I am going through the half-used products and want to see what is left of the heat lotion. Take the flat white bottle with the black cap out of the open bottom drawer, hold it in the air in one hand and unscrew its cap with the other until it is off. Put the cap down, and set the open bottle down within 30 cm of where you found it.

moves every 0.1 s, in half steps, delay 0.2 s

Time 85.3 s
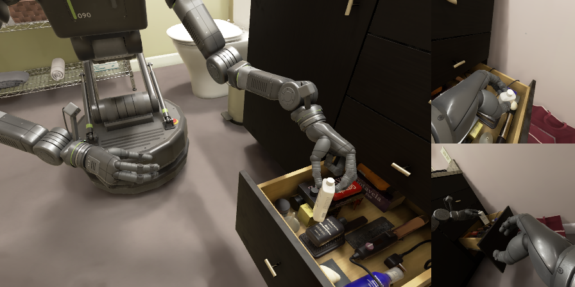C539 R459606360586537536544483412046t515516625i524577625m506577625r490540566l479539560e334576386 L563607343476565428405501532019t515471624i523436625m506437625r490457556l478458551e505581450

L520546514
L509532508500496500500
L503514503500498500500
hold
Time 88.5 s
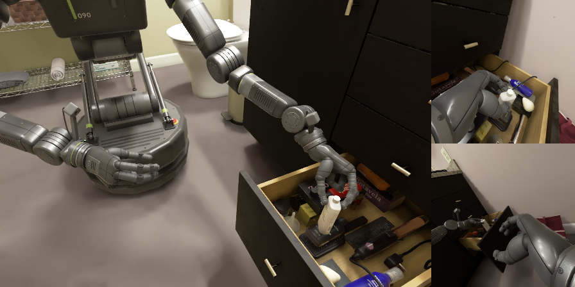C539 R459606360586537536544483412046t515516625i524577625m506577625r490540566l479539560e334576386 L569623345481565426403500525026t516475624i524433625m506434625r490457556l478458551e505579448

Lt499506500i500493500r500501506l500501503
Ll501502504
Li500499500m500499500r500499503
Lr500500502l501501503
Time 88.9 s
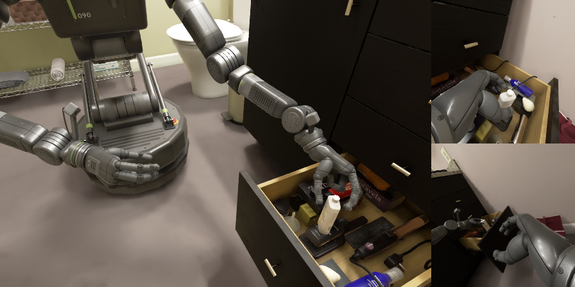C539 R459606360586537536544483412046t515516625i524577625m506577625r490540566l479539560e334576386 L569623345481565426403500525049t515485624i524421625m506421625r490460562l478460556e505579448

Lr500500502
hold
Lr500500501
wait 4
L499494504
L501490508
L503482518
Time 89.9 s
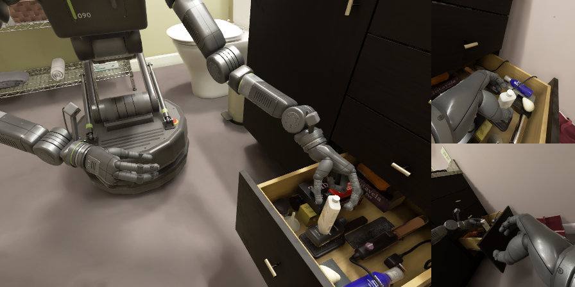C539 R459606360586537536544483412046t515516625i524577625m506577625r490540566l479539560e334576386 L569623345481565426403500525050t515486624i524421625m506421625r490460566l479461559e505580448

L504472529
L505462541
L503456549
L495454556
